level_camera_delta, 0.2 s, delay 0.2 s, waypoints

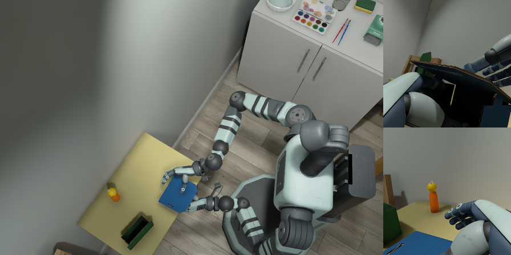R -57 1598 417, -47 53 -70, -87 -17 45, 70, tips 12 -2 105, 18 80 105, 3 80 105, -11 81 102. L -28 1658 393, -82 20 54, 57 42 71, 81, tips 20 6 105, 18 -87 105, 4 -93 104, -10 -90 103. Base. Camera 1681, 1 92 39, 100 -1 0

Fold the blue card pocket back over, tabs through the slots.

R500502499500500501504t494496499i500500500m500500500r500500500 L501506498499499499500t478527483i500498499m499497498r499493497 B500501500
